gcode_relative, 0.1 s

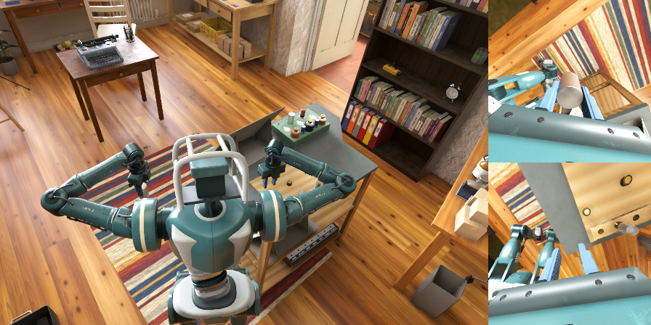R 317 -271 214, -1 0 -100, 33 -94 -1, 34. L 322 275 224, -1 1 -100, 97 -23 -1, 41. Base. Camera -602 17 1282, 70 -13 -70, -13 -99 5

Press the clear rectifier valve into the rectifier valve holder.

T2 G91 G1 X0.0 Y0.0 Z0.0 A0.0 B0.0 C0.0 S36.1
